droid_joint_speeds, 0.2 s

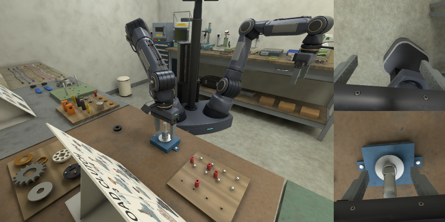R joints -5 7 0 114 -23 63 66, 365 -236 61, 0 0 -100, -76 -65 0, 73. L joints 2 -14 -15 93 -23 94 8, 272 420 221, 0 0 -100, 48 -88 0, 110. Torso joints 421. Base. Camera 893 -303 464, -86 13 -49, 15 99 -1

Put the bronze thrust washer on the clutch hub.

[-0.01, -0.03, 0.01, -0.03, 0.01, 0.06, 0.00, 0.32, 0.00, 0.00, 0.00, 0.00, 0.00, 0.00, 0.00, 0.00, 0.000, 0.000, 0.000, 0.00]
